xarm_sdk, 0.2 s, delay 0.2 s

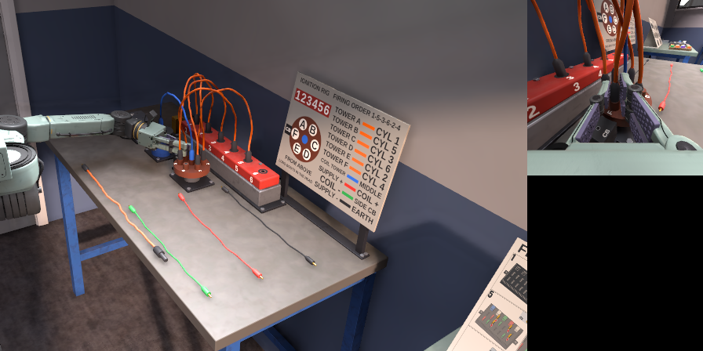R 764 241 105, 58 -81 -10, -81 -58 0, 14. Base. Camera 139 -1203 909, 47 73 -50, 86 -51 7
arm.set_servo_cartesian([764.3, 241.4, 104.8, 178.6, -84.3, -52.9])
arm.set_gripper_position(101)
base.move(0.0, 0.0, 0.0)

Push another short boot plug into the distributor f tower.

arm.set_servo_cartesian([764.3, 241.4, 105.8, 179.4, -84.4, -53.7])
arm.set_gripper_position(209)
base.move(0.0, 0.1, 0.0)
